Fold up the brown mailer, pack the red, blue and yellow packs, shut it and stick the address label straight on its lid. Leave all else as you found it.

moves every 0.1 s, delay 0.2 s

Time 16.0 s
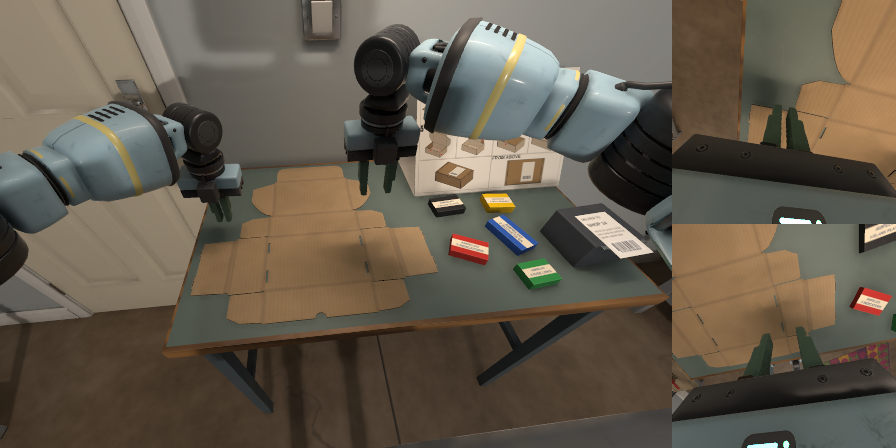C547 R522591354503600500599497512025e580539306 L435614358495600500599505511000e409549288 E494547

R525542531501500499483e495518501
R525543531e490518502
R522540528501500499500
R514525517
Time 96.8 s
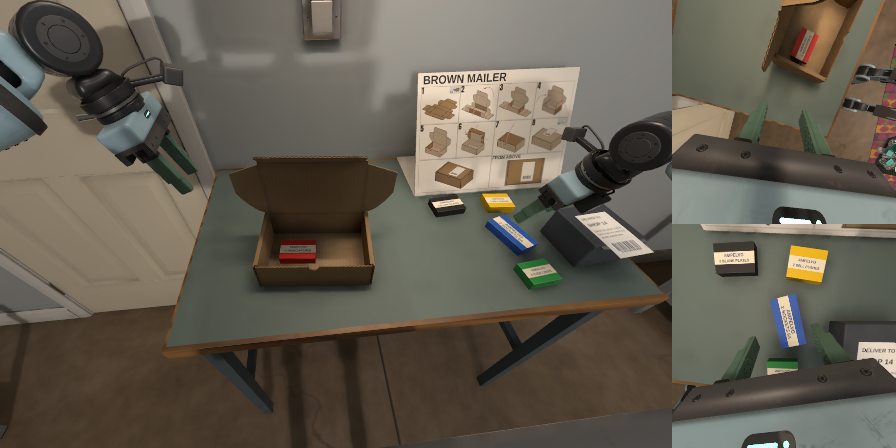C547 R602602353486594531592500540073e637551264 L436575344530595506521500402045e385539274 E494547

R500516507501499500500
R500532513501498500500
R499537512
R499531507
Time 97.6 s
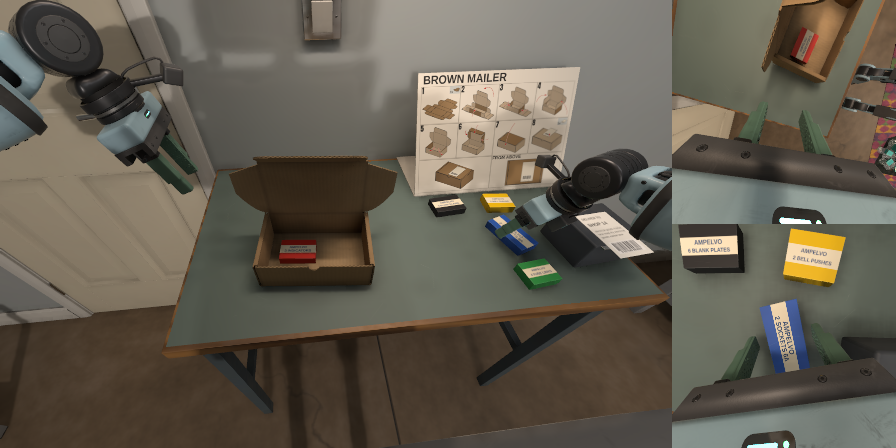C547 R602622358486594531591500542073e633558268 L436575344530595506521500402045e385539274 E494547

R499501500501500500493
hold
R501500500500500500493
hold
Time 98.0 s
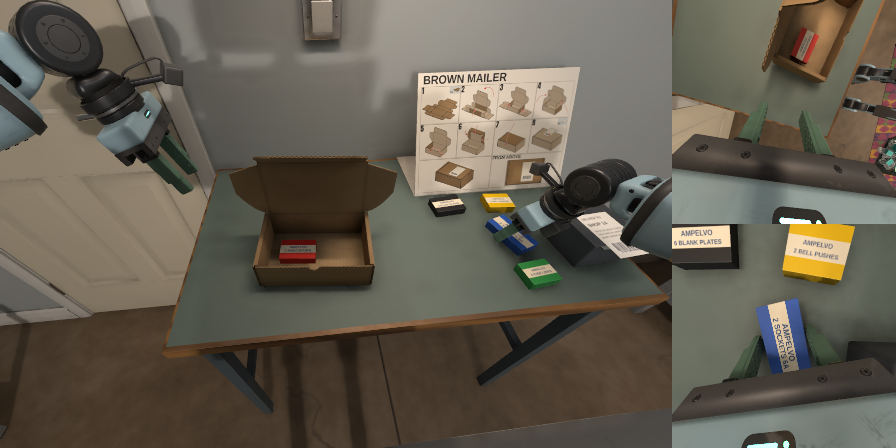C547 R602624358486594532591500542059e633558268 L436575344530595506521500402045e385539274 E494547

R500500500500500500493
hold
hold
hold
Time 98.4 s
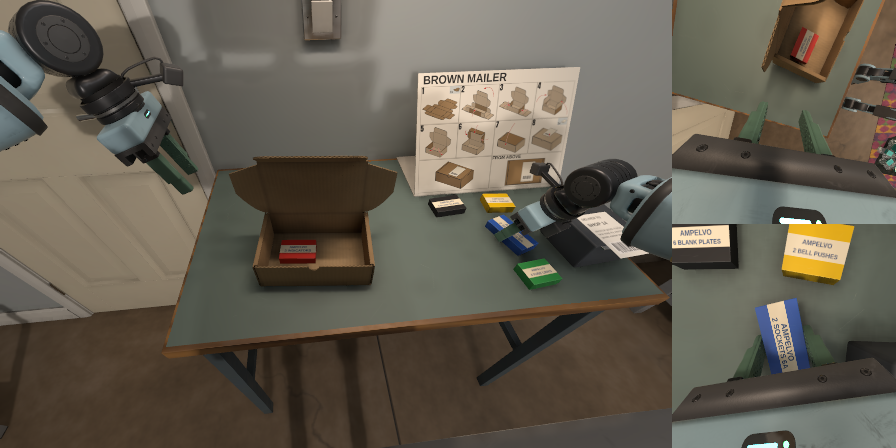C547 R602624358486594532591500542051e633558268 L436575344530595506521500402045e385539274 E494547

R500499500500500500493
R500488500500500500504
R500466500
R500451500e504482499
R500447500
R489456496500502500500
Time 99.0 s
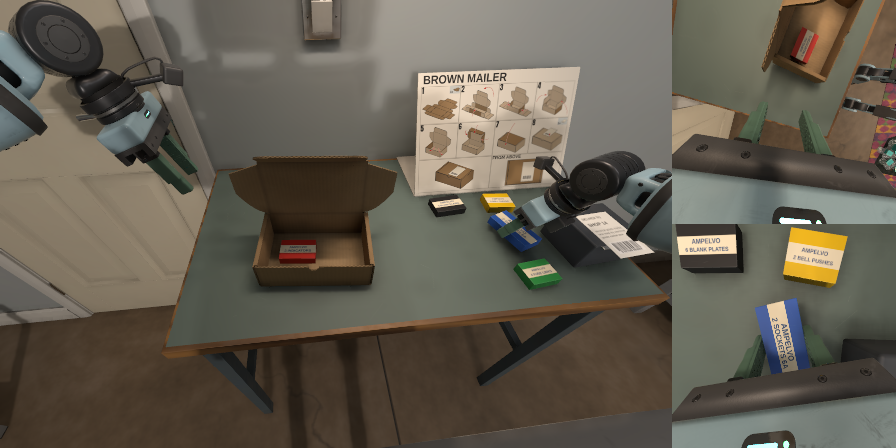C547 R602614358486594532591500542051e634554267 L436575343530595506521500402045e385539274 E494547

R470470489500505500500
R455484483500507500500
R447493480499508500500
R444497480499509500500e490500515
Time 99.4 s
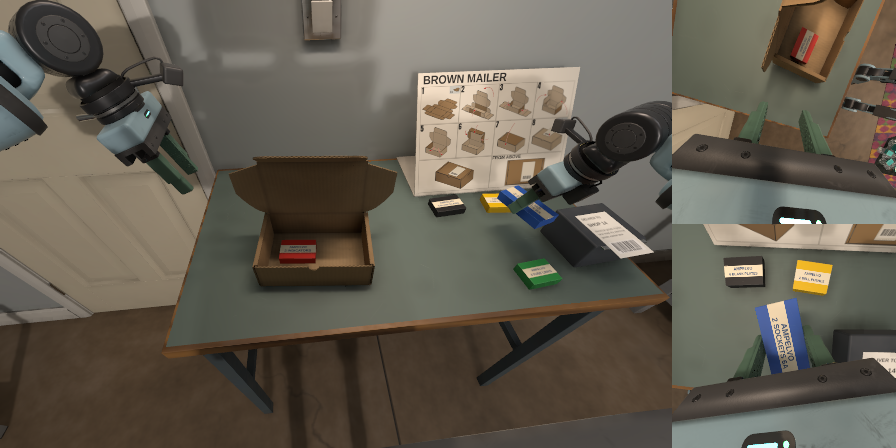C547 R593597354487594533593499537051e634551268 L436575343530595506521500402045e385539274 E494547

R443498480500510500500e487500519
R444498479500510501500
R443499478500509501500
R443498480500509500500
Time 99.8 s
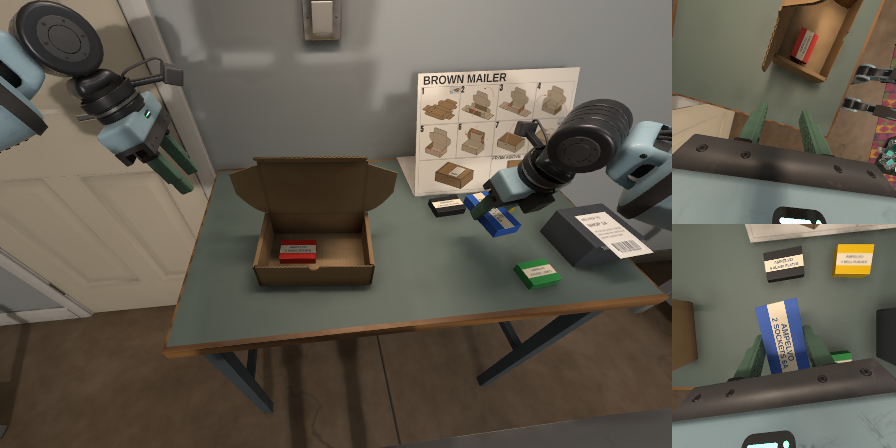C547 R569596345492594534597499524051e629551276 L436575344530595506521500402045e385539274 E494547

R442499483500508500500e465503534
R442499488500507500500e459502535
R441500493500507500500e453504534
R440502499500506501500e447504532
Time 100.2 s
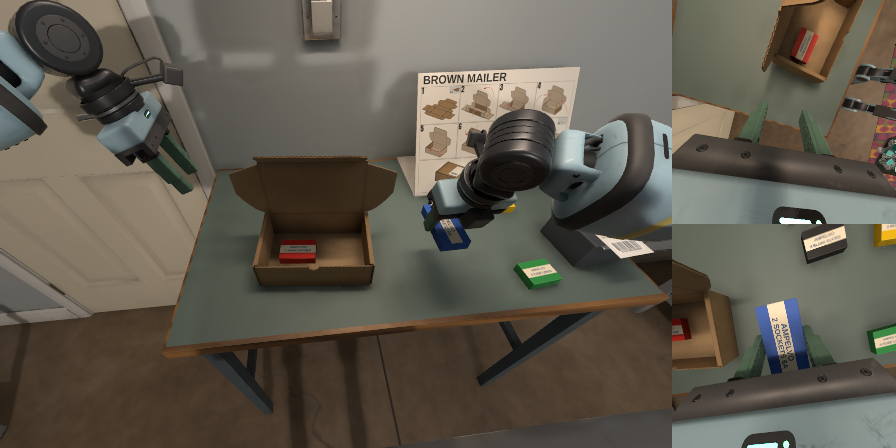C547 R541595337497594535599499510051e614553290 L436574343530595506521500402045e385539274 E494547

R440503505500504501500e444502528
R441504509500502500500
R441505510500502500500
R453516510
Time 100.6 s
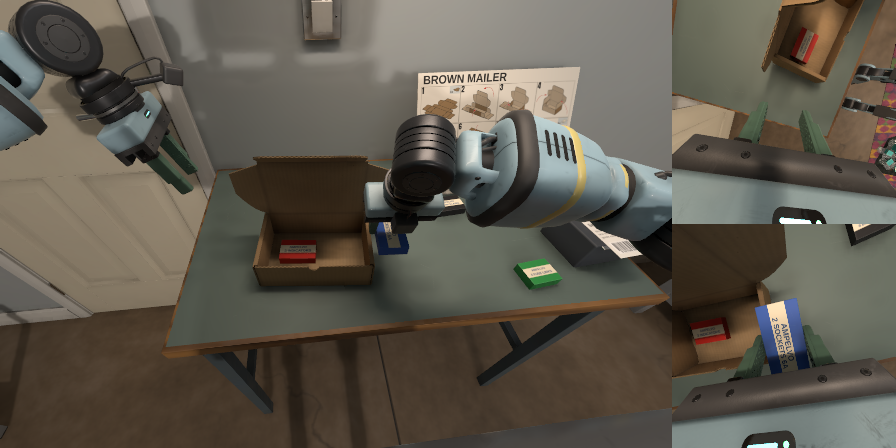C547 R518596338499594534600500504051e590555303 L436575343530595506521500402045e385539274 E494547

R474532509
R491543508501500501500
R499546506e498520496
R501541505
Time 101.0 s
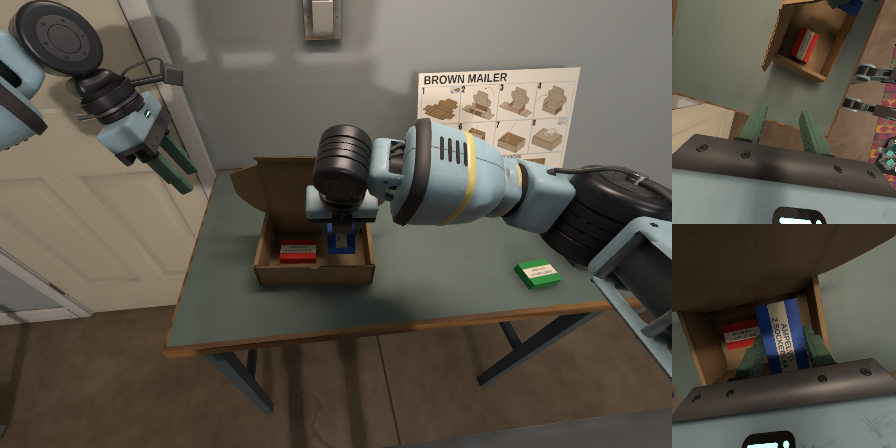C547 R501606342500594534600499502051e576561305 L436575344530595506521500402045e385539274 E494547

R501531504
R501520502500500500510
R501509501500500500509
hold
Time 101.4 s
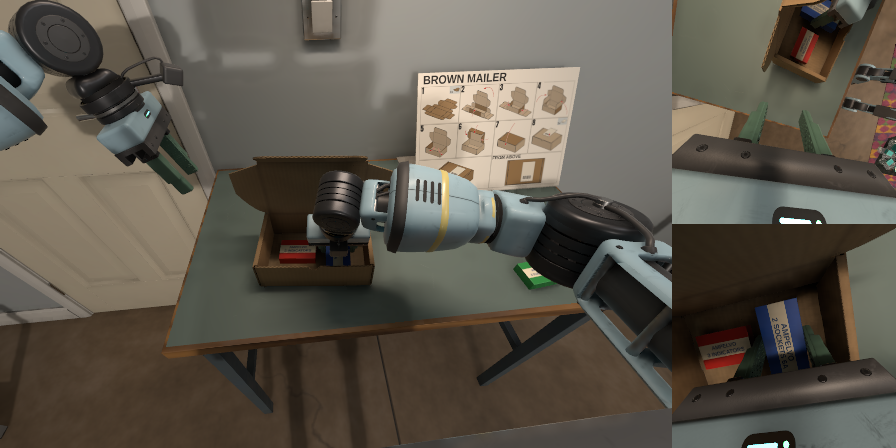C547 R501622344499594535600500502052e575568303 L436575343530595506521500402045e385539274 E494547

hold
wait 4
R500499500
hold
hold
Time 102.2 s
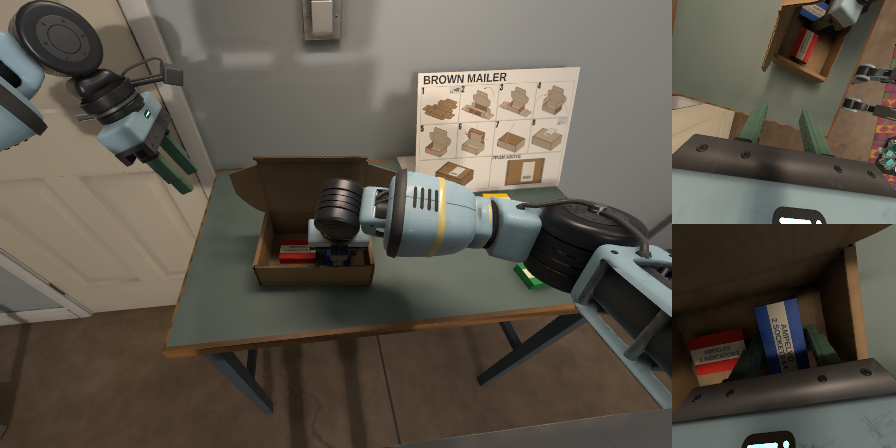C547 R501623344499594535600500502060e575568303 L436575344530595506521500402045e385539274 E494547

hold
R500475497
R501449495e503474506
R501439494e503468507
R505444492500501500503e505472505
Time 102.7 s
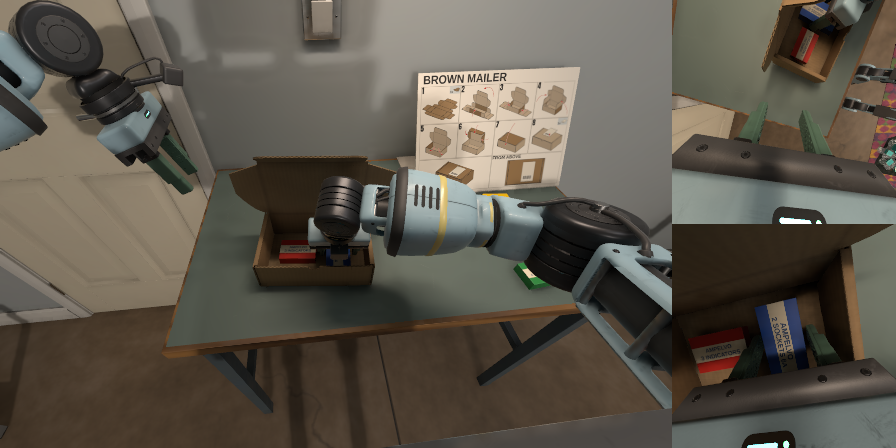C547 R501616343499594535600500502060e576562304 L436575343530595506521500402045e385539274 E494547

R526462490e524482498
R549480490499500500504
R563494490499500500500
R566501492500500499503
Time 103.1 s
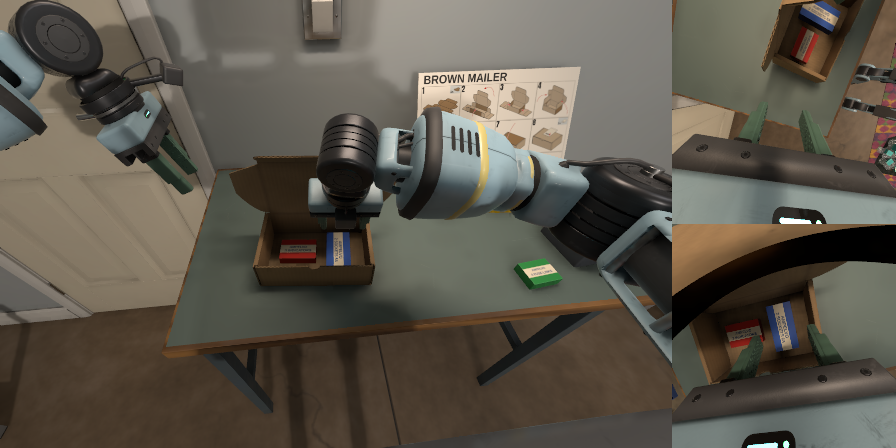C547 R512595339499594535600500501066e587554304 L436575344530595506521500402045e385539274 E494547

R565503500e557498472
R565503509499501500503e552495469
R562504520e541498471
R560505529500501500504e531498475
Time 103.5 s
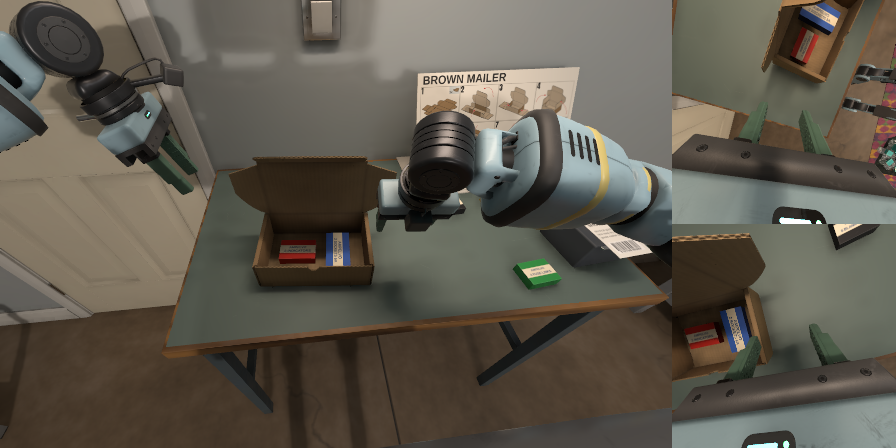C547 R537595338500594535600500501072e612554292 L436575343530595506521500402045e385539274 E494547

R557507534e523498480
R554505537500500500504e515497486
R554505538
R554505539500501500503
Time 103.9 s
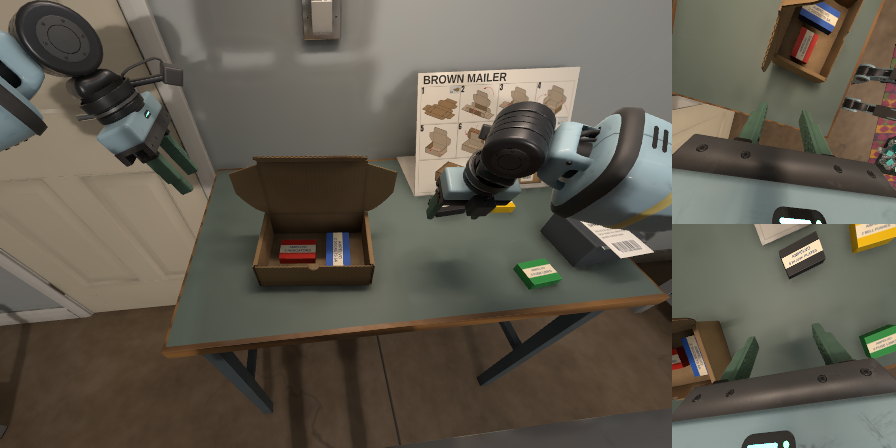C547 R563597351500594534600500500080e623553282 L436574343530595506521500402045e385539274 E494547

R554506539
R554506538501500499504
R554505538501500499500
R550505536e487498513
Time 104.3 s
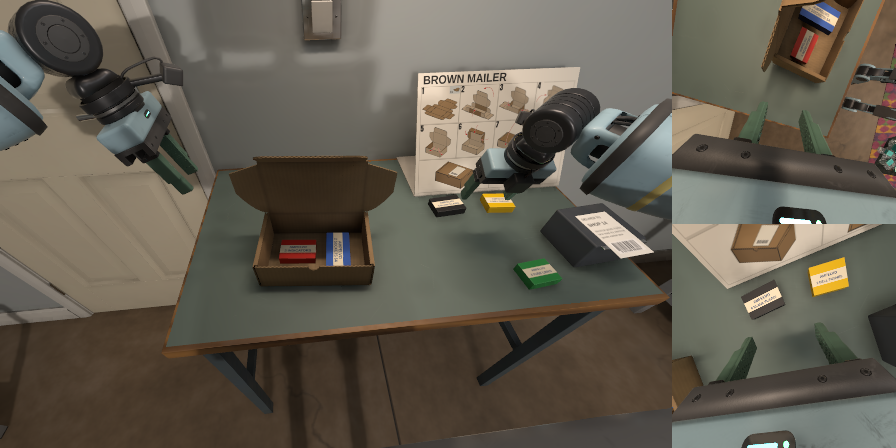C547 R587600368500594534600501500087e624553282 L436575343530595506521500402045e385539274 E494547

R531503523
hold
hold
hold
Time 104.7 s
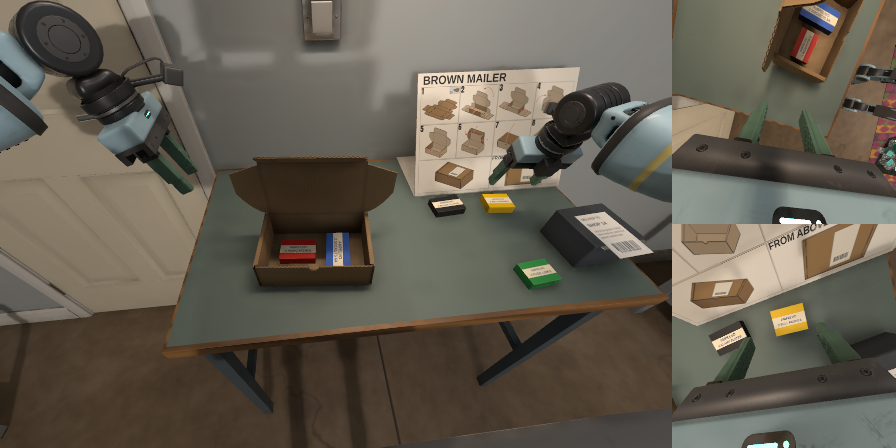C547 R604602380500594534600500500087e620553285 L436575344530595506521500402045e385539274 E494547

hold
hold
hold
R499500501
hold
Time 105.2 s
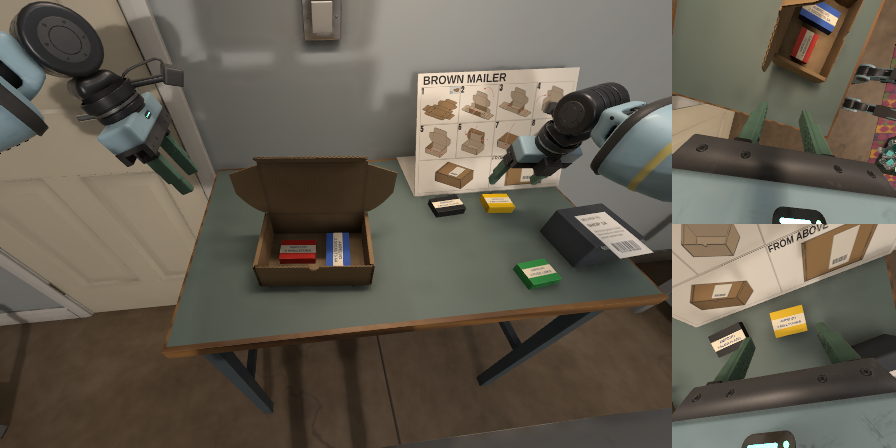C547 R604601380500594535600500500087e620553285 L436575344530595506521500402045e385539274 E494547

hold
hold
R503517506500499500503
R506533512499498500500
R505538512
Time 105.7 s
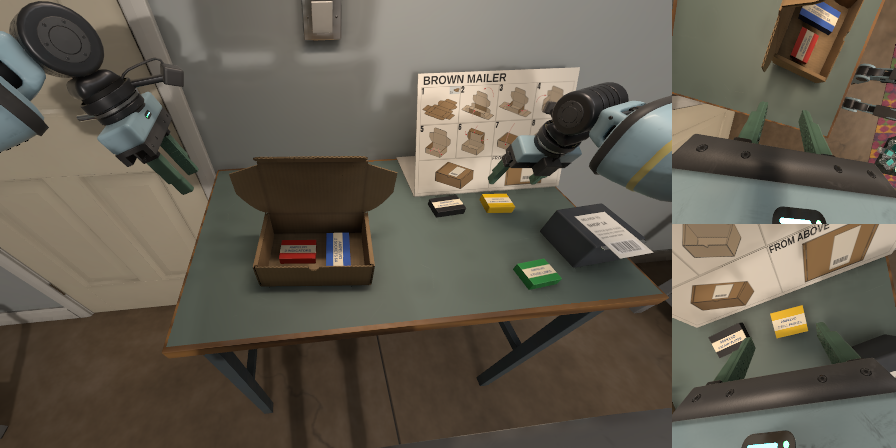C547 R603602380500594535600500500087e619554286 L436575344530595506521500402045e385539274 E494547

R502532508
R501530504
R500527502501500500493
R500517501
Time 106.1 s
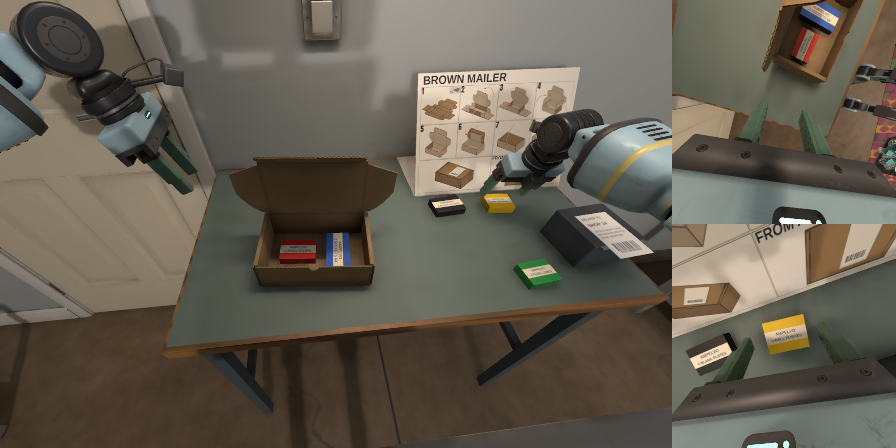C547 R605618385499594534600500501090e613560290 L436575344530595506521500402045e385539274 E494547

R500507501500500500493
hold
R500500500500500500493
hold
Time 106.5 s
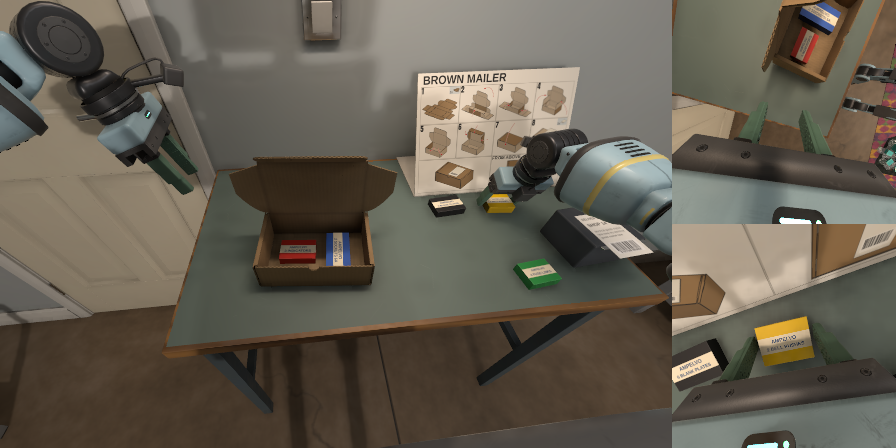C547 R605624385499594534600500501076e611563290 L436575344530595506521500402045e385539274 E494547

R500500500500500500493
hold
R500500500500500500493
hold
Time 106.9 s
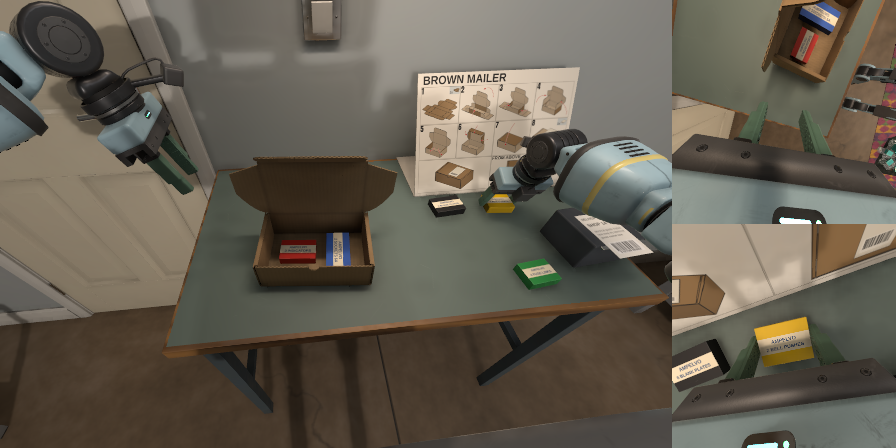C547 R605624385499594534600500501065e611563290 L436575344530595506521500402045e385539274 E494547

R500500500500500500493
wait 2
R500478500
R499456499e510479499
R496445497e511475498
R489451492e511478495
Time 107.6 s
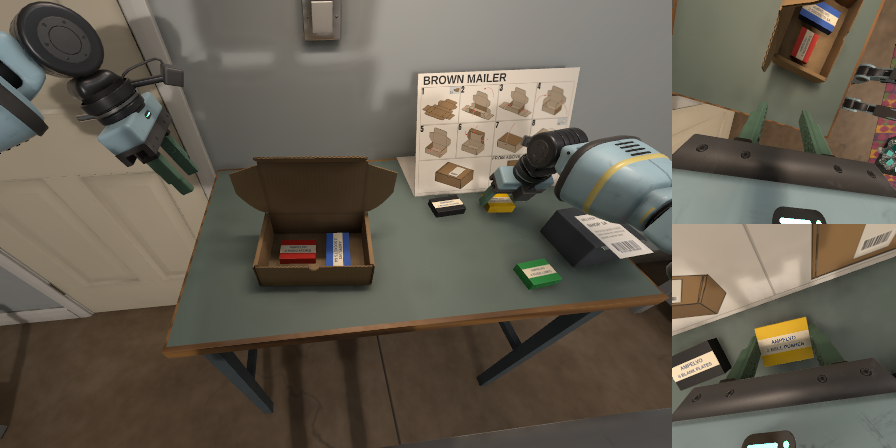C547 R605617385499594535600500501064e614558289 L436575344530595506521500402045e385539274 E494547

R475463482e514486491
R463477471e516493488
R455489465e514498488
R452496464e510500490
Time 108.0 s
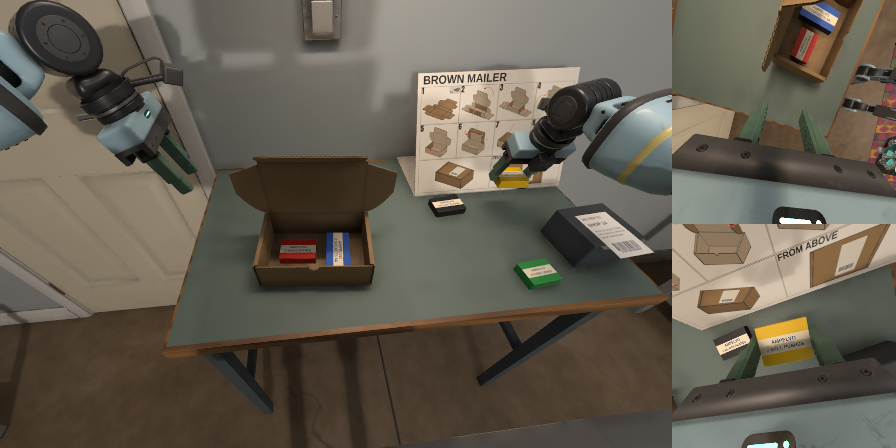C547 R597599379500594534600500501064e620552285 L436575344530595506521500402045e385539274 E494547

R451499463e505501495
R451499463e501501499
R450500462e497502503
R450499462e493503506
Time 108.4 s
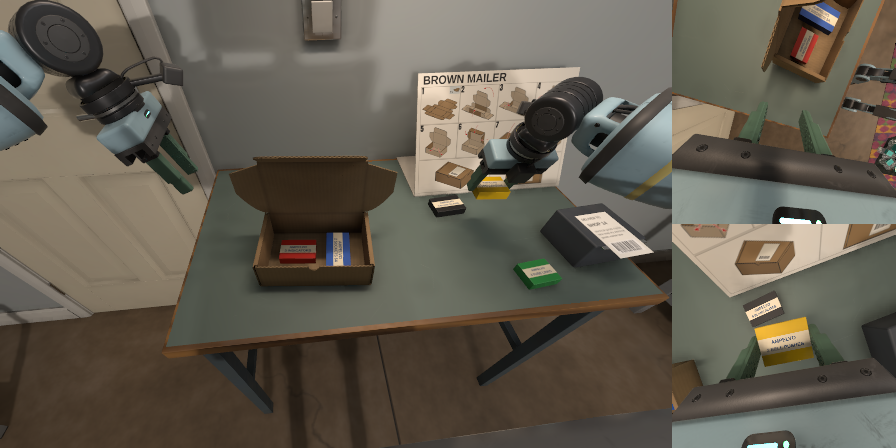C547 R574596361500594535600500501064e623552283 L436575343530595506521500402045e385539274 E494547

R450499463e489502510
R450499465e484502514
R448500468e477503519
R445500473e469503524
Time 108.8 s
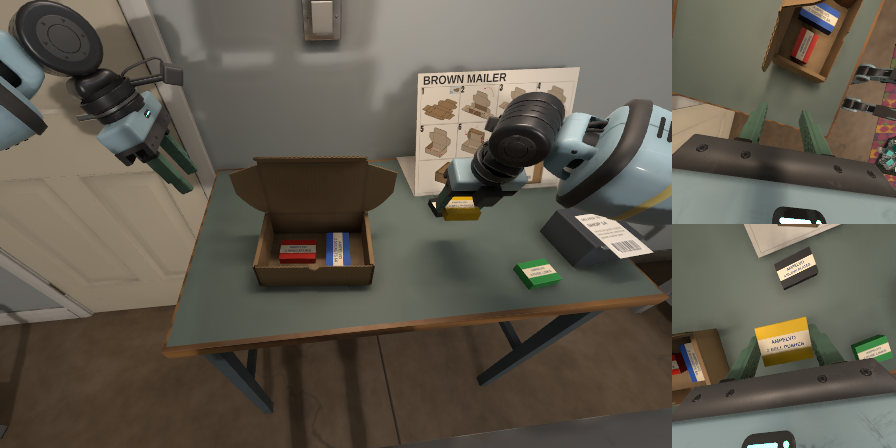C547 R556596347500594535600500501064e618553287 L436575344530595506521500402045e385539274 E494547

R443501481e461504527
R441501489e453504527
R439500497e447502526
R439502502e444502523
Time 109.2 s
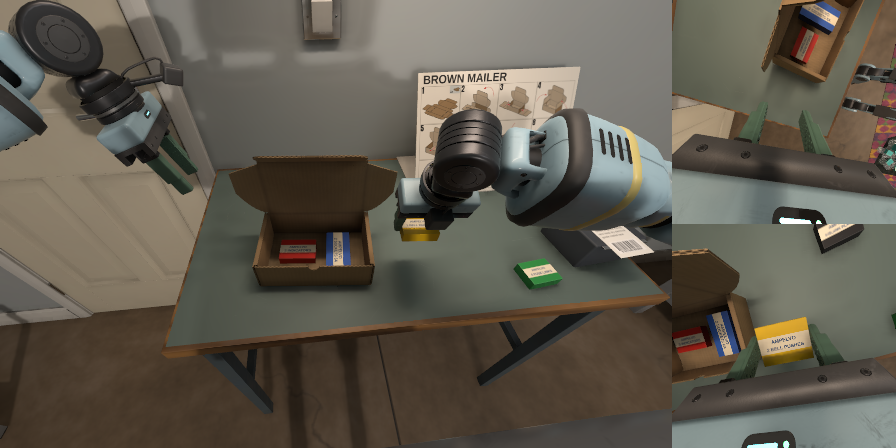C547 R531595337500594534600500501064e602554298 L436574343530595506521500402045e385539274 E494547

R440503505e443502518
R440502507e442500513
R440502507e441498509
R441504507e442499504
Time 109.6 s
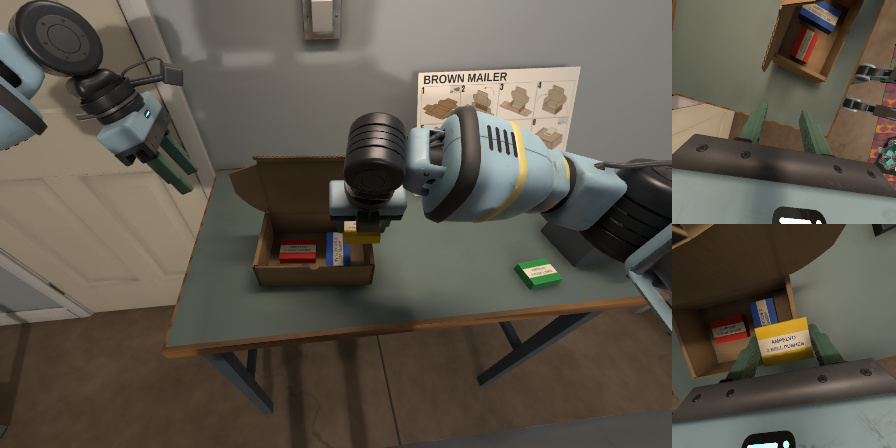C547 R505596337500594533600500501064e577554306 L436574343530595506521500402045e385539274 E494547

R447511508e447503500
R457520508e457507496
R476533508e475515495
R493540508e492519495
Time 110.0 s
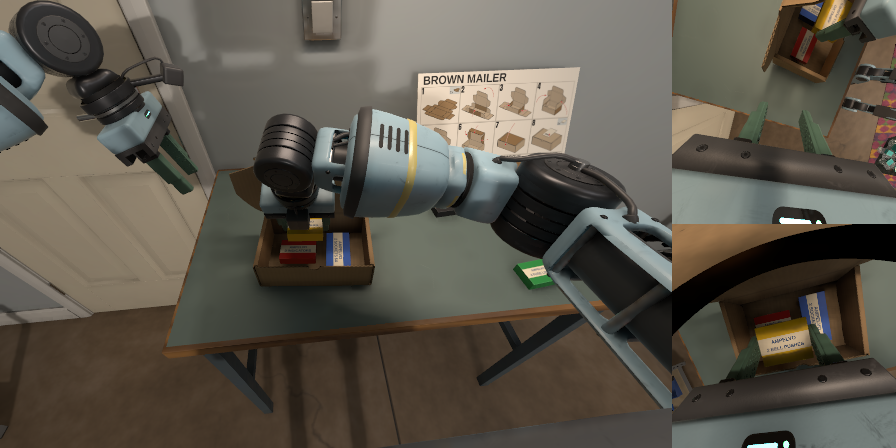C547 R480600340500594533600499501064e553556306 L436575344530595506521500402045e385539274 E494547

R502540507e499519497
R502529506501500500510e500514497
R501515503501500500509
R500504500
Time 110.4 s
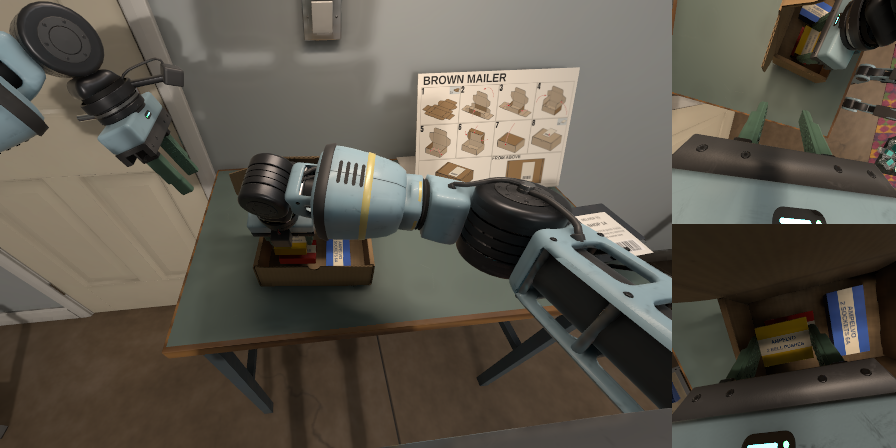C547 R476616343500594534600500501064e550563304 L436575343530595506521500402045e385539274 E494547

hold
hold
hold
hold
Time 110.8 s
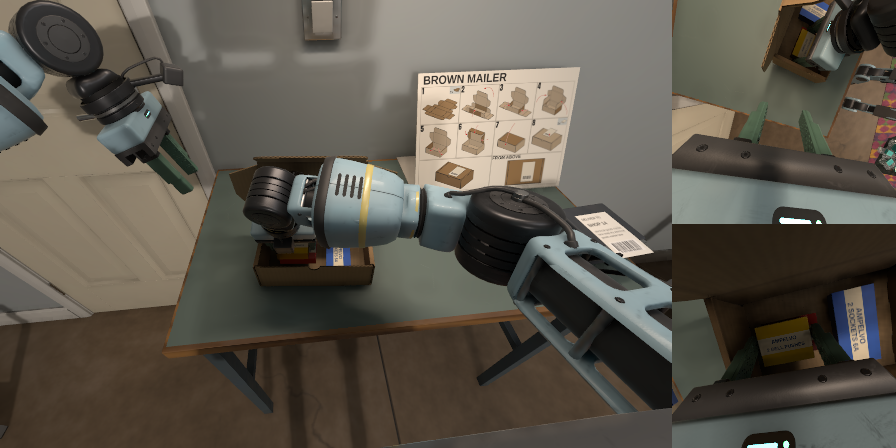C547 R476618344500594535600500501073e551564304 L436575344530595506521500402045e385539274 E494547

R500477497 L511498512502500500500
R501453494 L522495524503501500500
R505444494500499500500 L528494529504502500500
R512449494499495500496e514473506 L526495527504501500500
R528458494499487499500e535477506 L516497516
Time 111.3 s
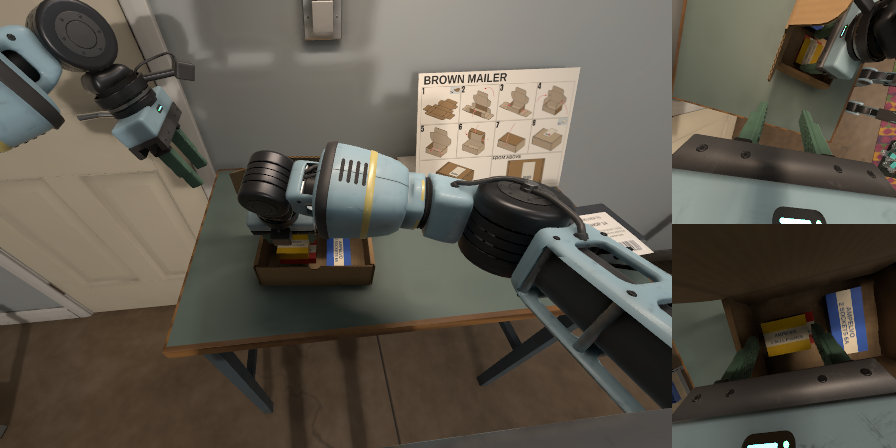C547 R477605342499594535600500502073e553557306 L442573350530595509520503402045e393538280 E494547

R545469495500480499492e555485503 L505498505
R555475496500476499500
R557476496500474499496 L500499500
R556477497500473498500
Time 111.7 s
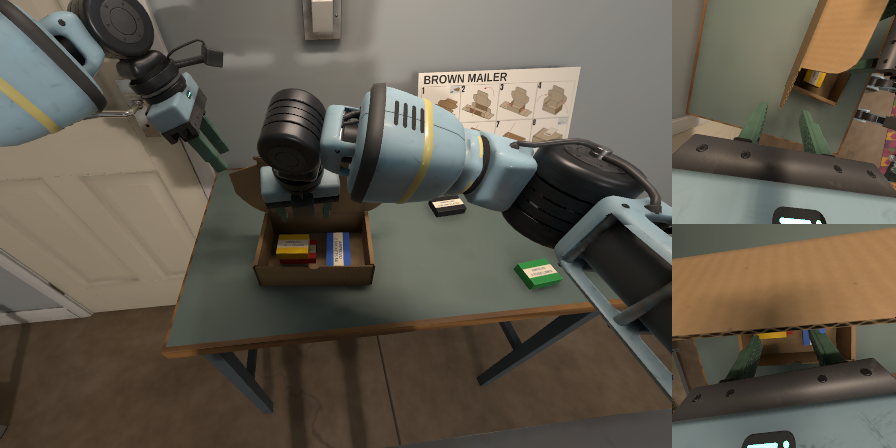C547 R491588340493594534597499524065e574549307 L447572356530595511519505402045e398537283 E494547

R554477500500472498495
R545481509499470498500
R536485518499468498494
R525489526500466499500
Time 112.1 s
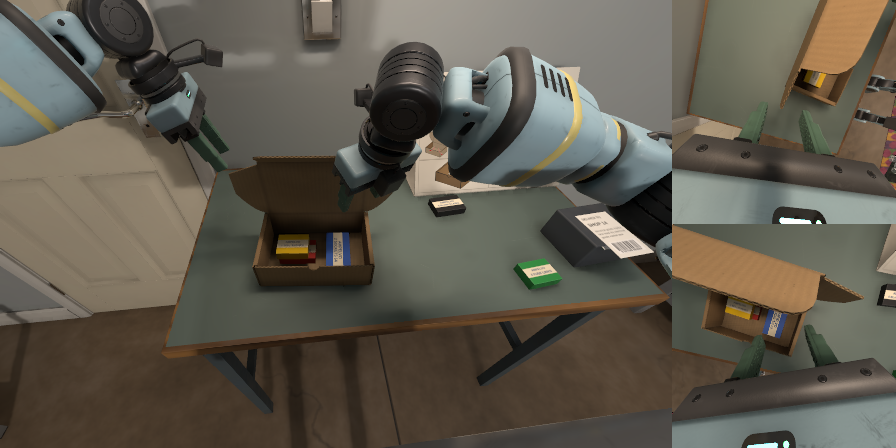C547 R515578339482594529579497561056e598546300 L447572356530595511519506402045e398537283 E494547

R517492532500466499495e502495499
R512494534500466498500
R510494532501468498500
R506497519501480499500
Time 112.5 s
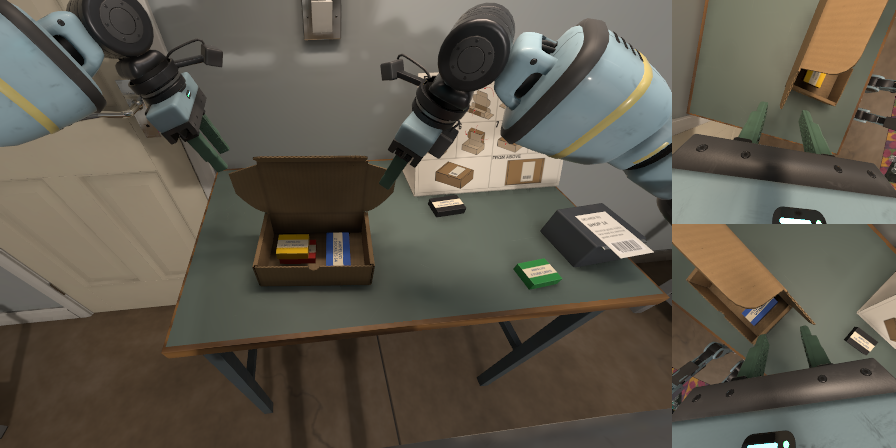C547 R525573351471594516540496592045e599545300 L447572356530595511519506402045e398537283 E494547

R502499506
hold
hold
hold
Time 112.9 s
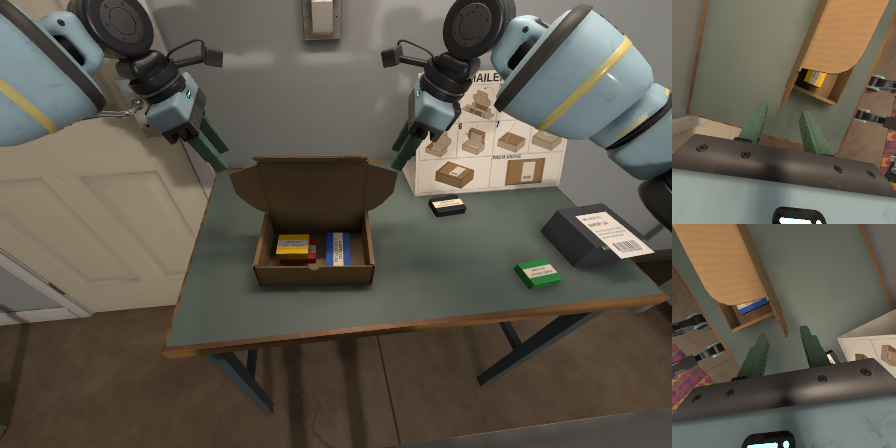C547 R527572358469595510516495599045e596544301 L447572356530595511519505402045e398537283 E494547

hold
hold
L499500500
hold
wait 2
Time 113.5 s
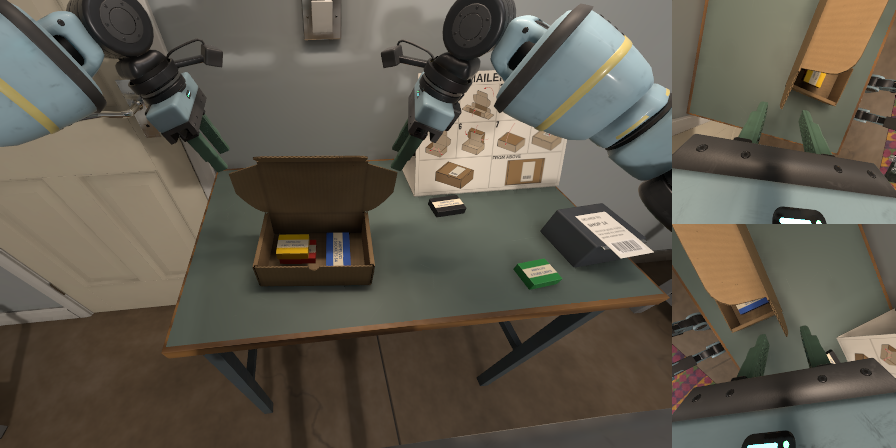C547 R527572358469595510517495598045e596544301 L447572356530595511519506402045e398537283 E494547

R497510502499499500500 L504510502499500500500
R494520503498499500500 L507520504498500501500
R492525503498500500500 L508526505497500501500
R493522503498500500460 L508522505498500500460e509507505
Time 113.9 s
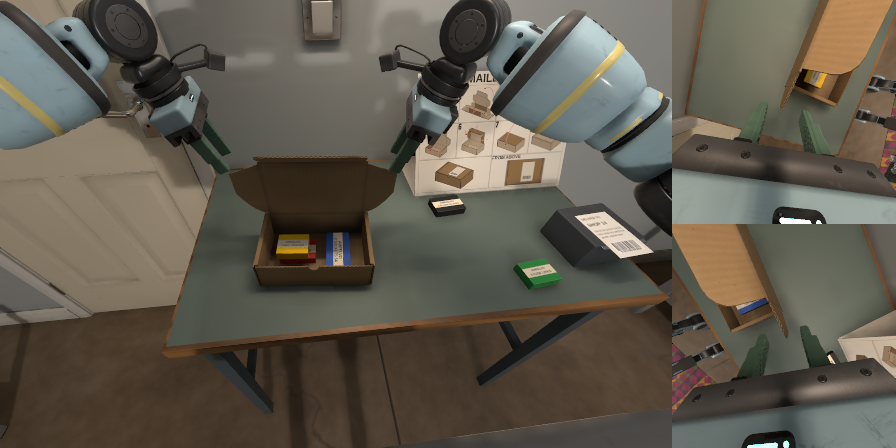C547 R526576359469595508516496599045e595546302 L448576357530595510519504402045e400539284 E494547

R496513501498500500460 L505514503499500500460e506503503
R498504500499500500460 L502503501500500500460
R500500500500500500472 L500500499500500500470
hold
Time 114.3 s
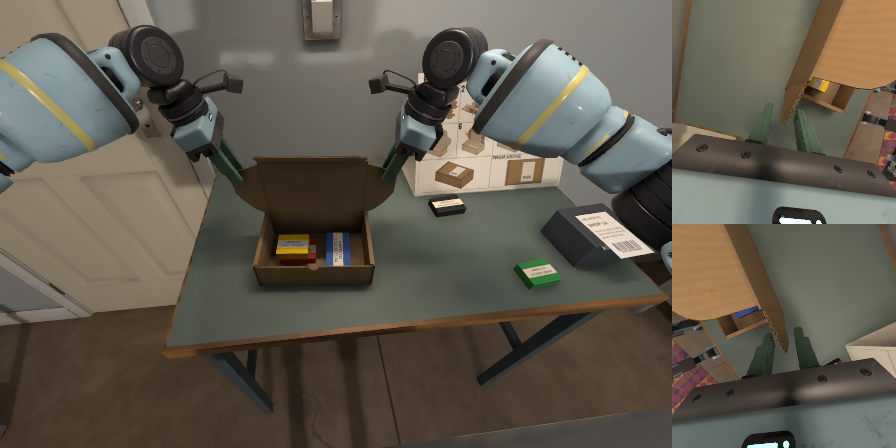C547 R524582359469595506516499599014e593549302 L450583358530595508519502402015e402541285 E494547

hold
R500500499500502500500 L499500500500498500500
R499500494500512500500 L500500494500488500500
R498500488501523500500 L502500488500477500500
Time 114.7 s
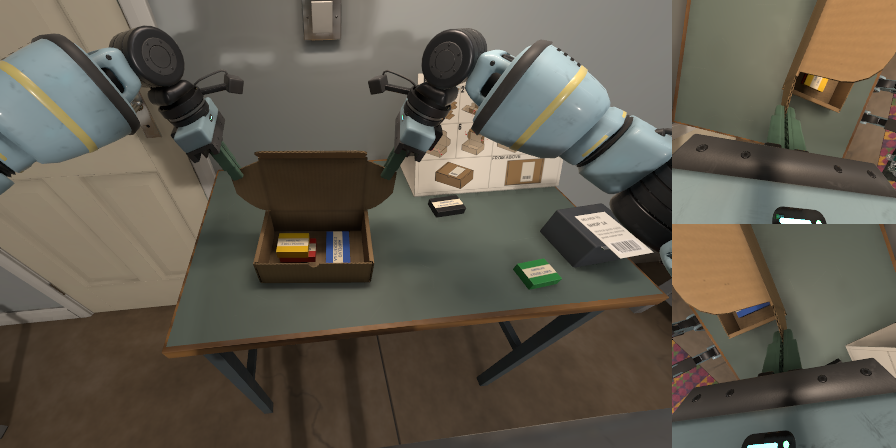C547 R524582359469595506517499599002e593549302 L451583358530595508519502402002e402542285 E494547

R496500486501527500500e511498496 L504500487500472500500
R495500488500528500500e506496498 L505500488499471500500
R494500491499528500500 L506500491499472499500
R493500492499529500500 L507500492499472499500e496493497
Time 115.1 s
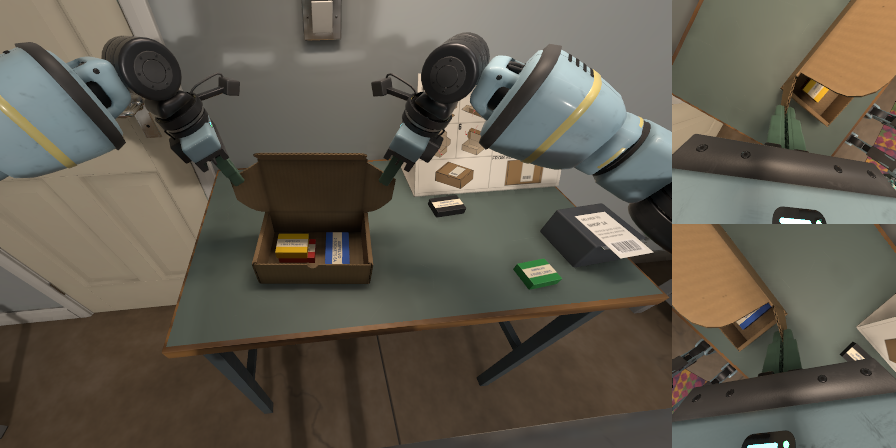C547 R522582354474595518552498586002e598549300 L452583353525595519555503416002e394541281 E494547

R493500493499529500500 L508500493499472499500
R492500494500528500500 L508501494499472499500
R491501495500528501500 L508502495499471499500
R491500495500528501500 L508501496499471500500
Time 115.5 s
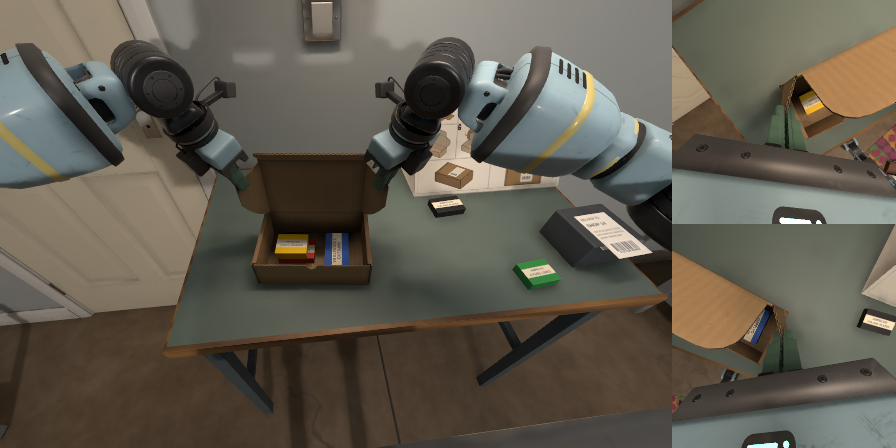C547 R519583351483595528583499556002e595548301 L455583350516595528584502446002e393540280 E494547

R491500496500528501500 L509501496499472500500
R491500497501528501500 L509501496500472499500e512493507
R491501497503527501500e482497506 L508502496502472499500e511493506
R492502495505525501500e486497504 L507504495504475499500
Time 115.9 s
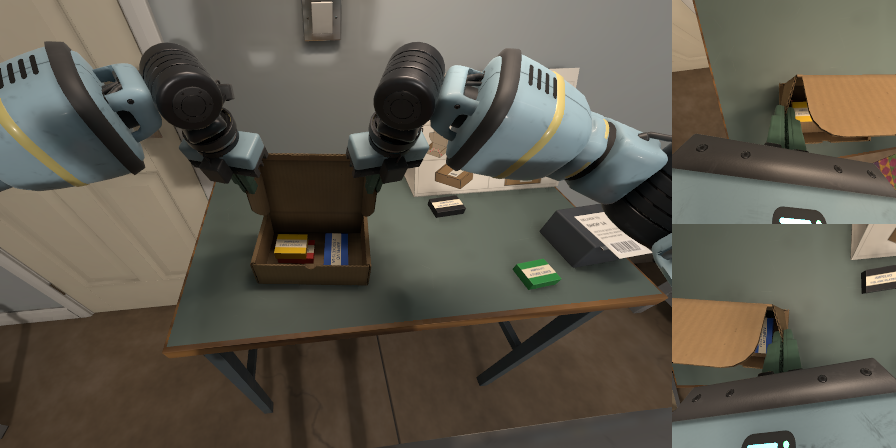C547 R515582349495594533599500517002e588548304 L459583348504594534599501486002e398537283 E494547

R495507490512515501500 L503508490511484499500
R499512484520506501500 L500513484519494499500
R501514481523501501500 L498515481523498500500
R501515482523500500500 L498516483523499500500
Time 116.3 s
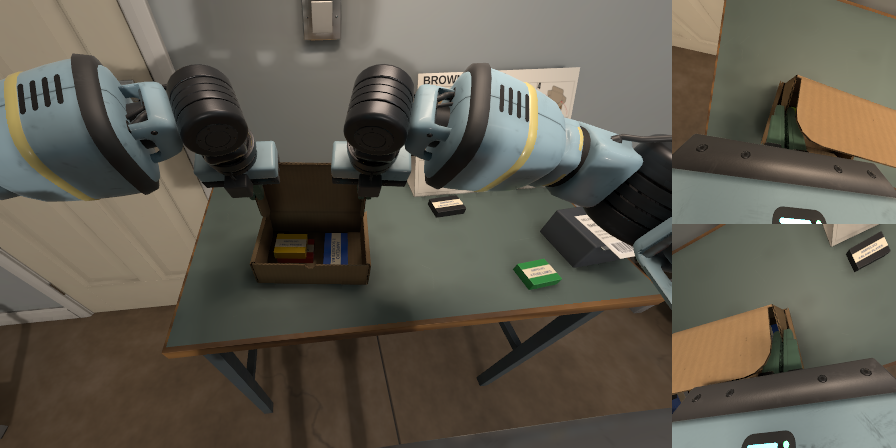C547 R513585345502586550600501493002e587549304 L462586344496586551600499509002e396538282 E494547

R502517484523500500500 L498517485523499500500
R502519485523500501500e501516498 L498518486523499500500
R502520486523500501500e497518498 L498519487523499500500e496526496
R501519488522500501500e493520498 L498519488521499500500e499526497
